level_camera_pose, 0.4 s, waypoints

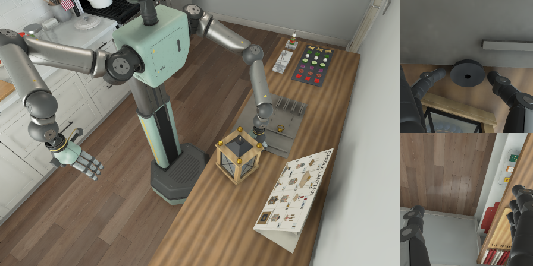R -491 765 437, 0 100 0, 97 -1 -25, 126, tips 0 -75 145, 23 74 147, 0 74 147, -23 74 147. L 247 1169 773, -1 100 1, 86 1 -51, 63, tips 0 42 145, 23 -98 133, 0 -39 146, -23 -99 132. Base. Camera 1188, -5 80 60, 100 6 0
R377691359500600500597499475126t500500500i500500500m500500500r500500500 L562792443499600501586501449063t500500500i500500500m500500500r500500500 B500500500

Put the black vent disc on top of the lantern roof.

L562792443499600501586501449034t500487499i500498498m500517498r500500499
